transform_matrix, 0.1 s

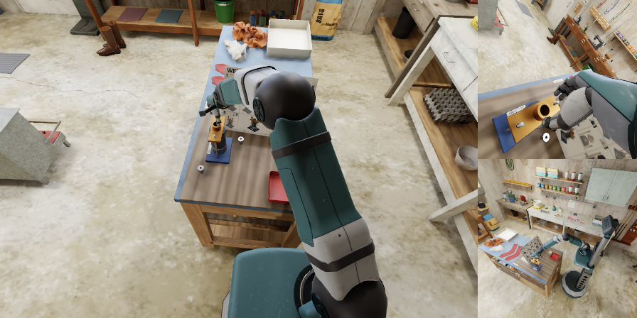R 662 339 241, 0 0 -100, 88 47 0, 54, tips 15 13 124, 21 81 125, 4 81 125. Base. Head 6 56. Camera 11 180 925, 56 6 -83, 10 -100 0
matrix: -0.472 0.882 0.001 0.662 0.882 0.472 0.000 0.339 -0.001 0.001 -1.000 0.241; gripper: 0.054; thumb: 0.015 0.013 0.124; index: 0.021 0.081 0.125; middle: 0.004 0.081 0.125
base: 0.000 0.000 0.000
head: 0.100 0.978

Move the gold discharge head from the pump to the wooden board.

matrix: -0.473 0.881 0.001 0.662 0.881 0.473 0.001 0.339 0.001 0.001 -1.000 0.238; index: 0.021 0.082 0.125; middle: 0.004 0.082 0.125
head: 0.099 0.977
